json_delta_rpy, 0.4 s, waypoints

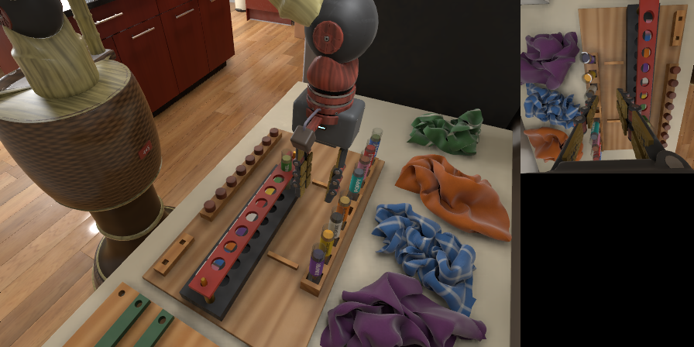R 724 -159 186, -1 0 -100, -98 21 1, 39. Camera 759 -543 595, -25 67 -70, 95 31 -4

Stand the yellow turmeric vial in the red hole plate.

{"arm": {"position": {"x": 35.3, "y": -51.1, "z": -18.8}, "rotation": {"roll": -0.3, "pitch": -0.3, "yaw": 0.0}}}
